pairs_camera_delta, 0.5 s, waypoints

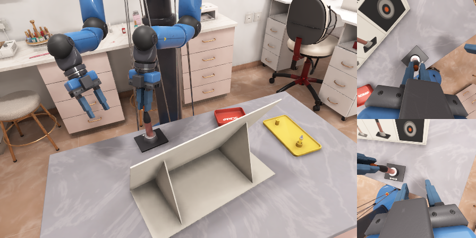R -265 -28 789, 42 87 28, -67 50 -55, 46. L -117 -43 819, -6 92 39, -89 -23 40, 17. Base. Camera 630, -7 -78 -62

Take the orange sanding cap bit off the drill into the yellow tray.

R: position x=+0 y=+0 z=+0 | L: position x=+0 y=-7 z=-6 grip=-17 | base forward=+0 left=+0 turn_left=+0.0
